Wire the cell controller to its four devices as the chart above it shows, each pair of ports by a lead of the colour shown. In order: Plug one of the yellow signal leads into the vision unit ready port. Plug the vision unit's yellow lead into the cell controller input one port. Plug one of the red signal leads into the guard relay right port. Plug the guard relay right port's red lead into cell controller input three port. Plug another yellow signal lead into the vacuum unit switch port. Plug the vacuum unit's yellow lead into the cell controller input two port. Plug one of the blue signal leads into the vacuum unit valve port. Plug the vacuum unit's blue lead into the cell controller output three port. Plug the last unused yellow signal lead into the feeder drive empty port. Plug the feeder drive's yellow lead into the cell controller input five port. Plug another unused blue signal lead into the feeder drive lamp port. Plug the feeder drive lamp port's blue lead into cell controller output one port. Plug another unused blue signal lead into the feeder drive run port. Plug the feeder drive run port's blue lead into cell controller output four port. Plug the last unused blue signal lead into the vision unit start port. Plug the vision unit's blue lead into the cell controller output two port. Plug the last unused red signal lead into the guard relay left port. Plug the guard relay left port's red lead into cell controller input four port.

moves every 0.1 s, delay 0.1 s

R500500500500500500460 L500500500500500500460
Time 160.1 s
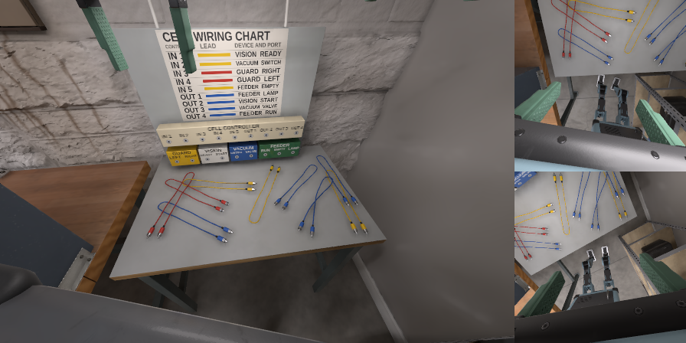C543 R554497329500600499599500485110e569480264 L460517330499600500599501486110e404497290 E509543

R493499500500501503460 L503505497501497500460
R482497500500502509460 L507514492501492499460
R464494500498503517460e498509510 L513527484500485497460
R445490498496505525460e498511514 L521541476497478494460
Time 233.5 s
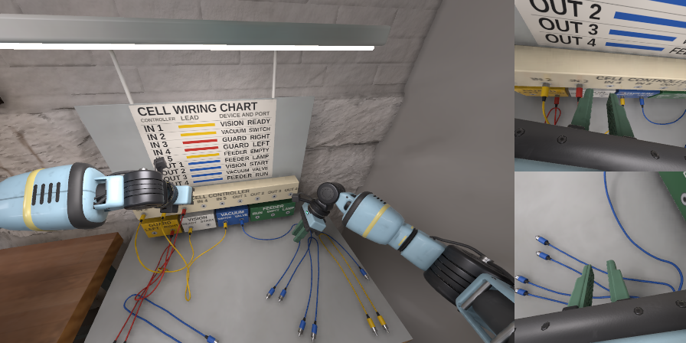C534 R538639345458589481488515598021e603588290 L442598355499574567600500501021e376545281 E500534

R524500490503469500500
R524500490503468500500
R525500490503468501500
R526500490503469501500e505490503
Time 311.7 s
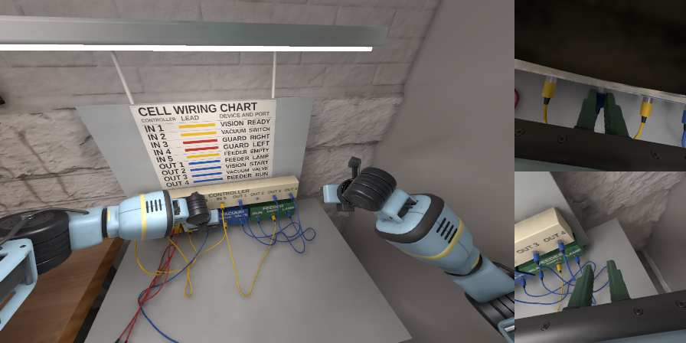C534 R560599356499574567600500501021e616592279 L450648364492591540598500519013e398570297 E500534

hold
hold
hold
hold
L499500504501500500515
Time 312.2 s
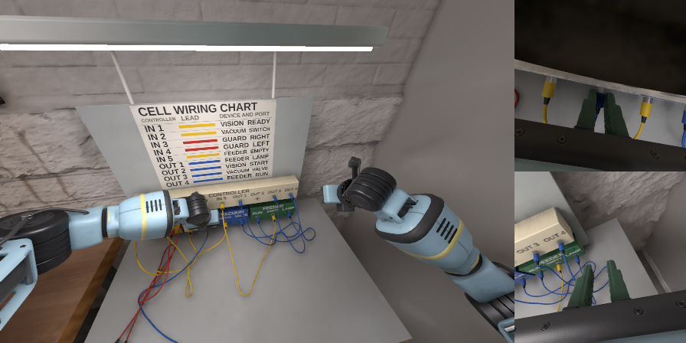C534 R560599356499574567600500501021e616592279 L450648364492591540598500519013e398570297 E500534

L500498499500500500513
L502492490
L504485478501502500500
L507482463503508501500
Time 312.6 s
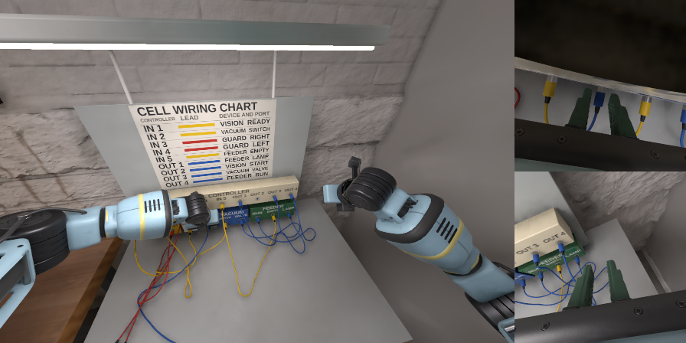C535 R560599356499575567600500501021e616591278 L450645361492591540598500519026e395569295 E500534

L510485451504514502500e475492486
L511490449507520502500e476494484
L511494453508525503495e478497483
L510495459508527504500e481498484
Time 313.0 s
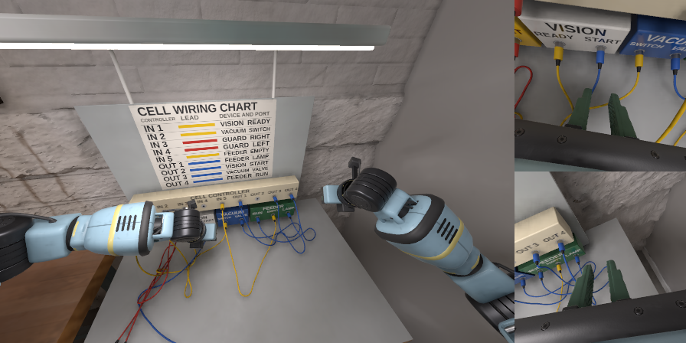C534 R560599355499575567600500501021e616591278 L455639341501587549600502495026e385566288 E500534

L509496463507528505500e484497486
L509496467506529506500e486494488
L509496470504529506500
L508497470502529506500
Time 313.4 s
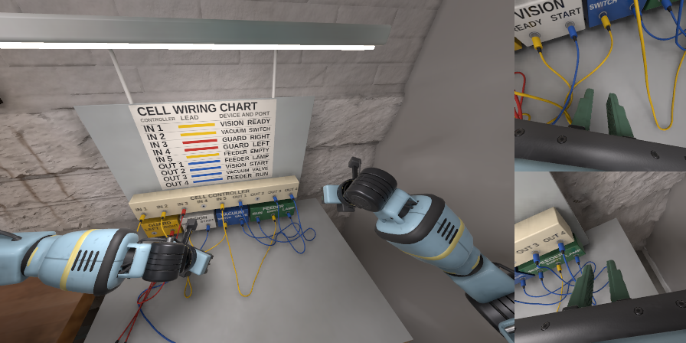C534 R560598355499574567600500501021e616591278 L459637326516583554588512455021e379564282 E500534

L507497470501529506500
L507496471499529506500
L508497470498529506500e495482498
L507498469497529505500e498480500
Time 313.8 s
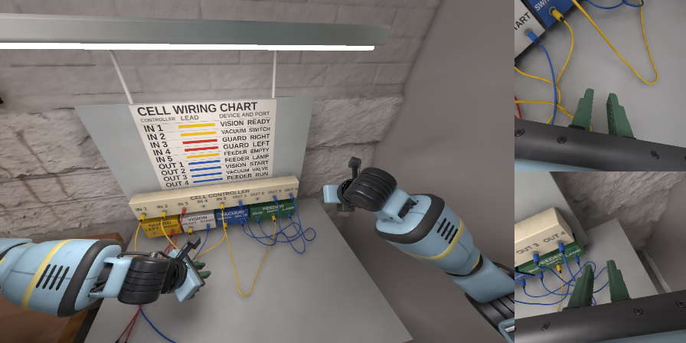C534 R560599356499575567600500501021e616591278 L462635313530585544560519422021e375558280 E500534

L507499467495529505500e499482501
L507500465494529504500e499489500
L507501462493529503500e499496499
L507503457491529502500e501500501
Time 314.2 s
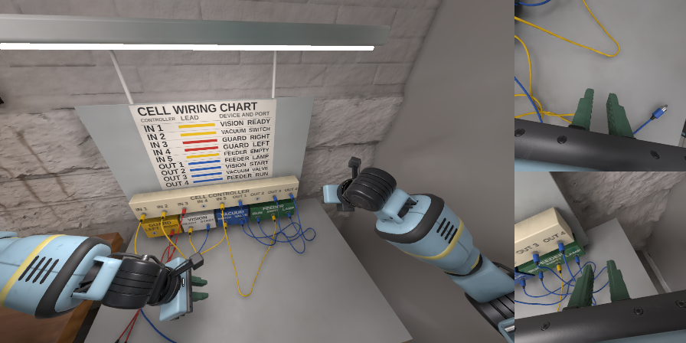C534 R560599356499575567600500501021e616592278 L466635298539589522520516403021e374554279 E500534

L508506454490528501500e504504504
L509516451491525500500e507514507
L508525453492521499500e509524507
L505528469495514499500e507528503
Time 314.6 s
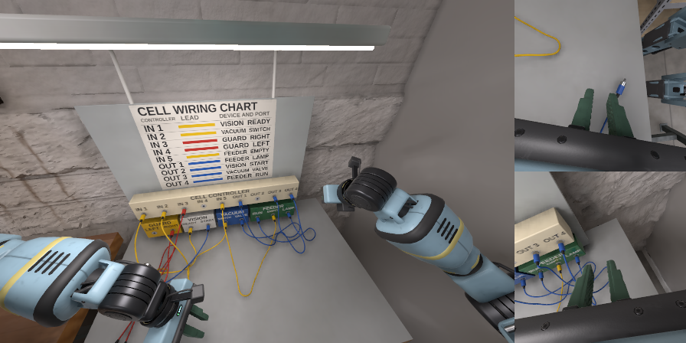C534 R560599356499575567600500501021e616592278 L469640278541591495481503402021e377559282 E500534

L502526488498507500500e505522500
L500516498e503511500
hold
L500501500500500500500
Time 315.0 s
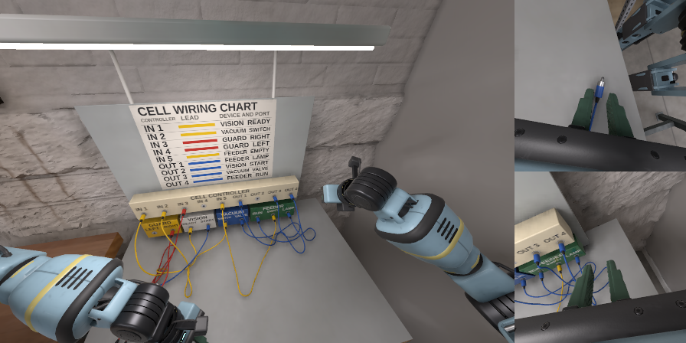C534 R560599356499574567600500501021e616592278 L470649272541591487471500404021e378565282 E500534

hold
L501501500
L504511498500503500500
L508522497501505500500
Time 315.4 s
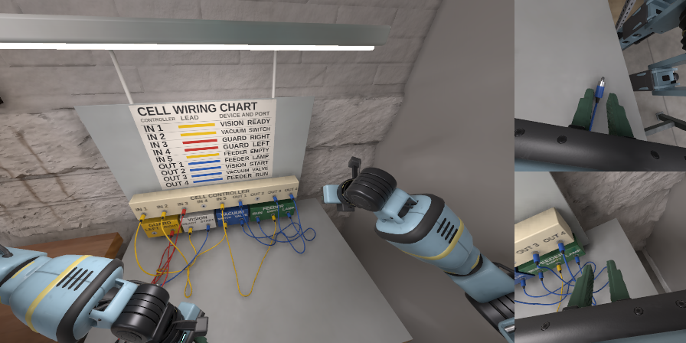C534 R560599356499575567600500501021e616591278 L471650272541591487471500404021e380567283 E500534

L506523498
L503517500
L501509500
hold
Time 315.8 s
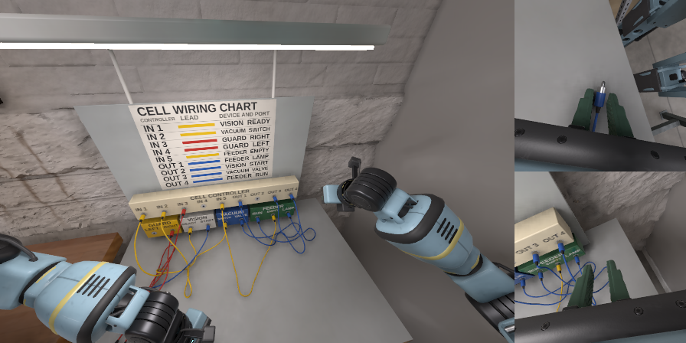C534 R560599355499575567600500501021e616591278 L473658271540591486467501406021e383572284 E500534

hold
L500500500500500500479
hold
hold
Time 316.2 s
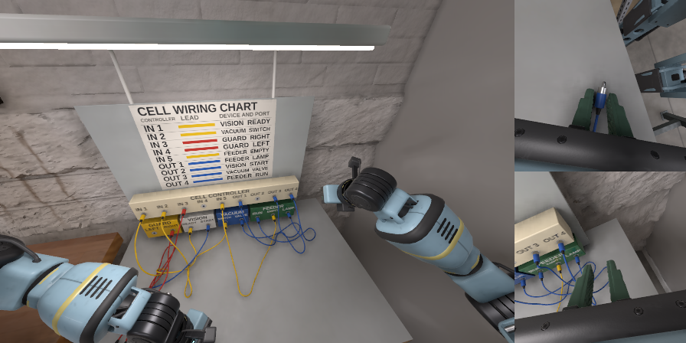C534 R560599356499575567600500501021e616591278 L473658271540591487467501406013e383572284 E500534

hold
hold
hold
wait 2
L500489501
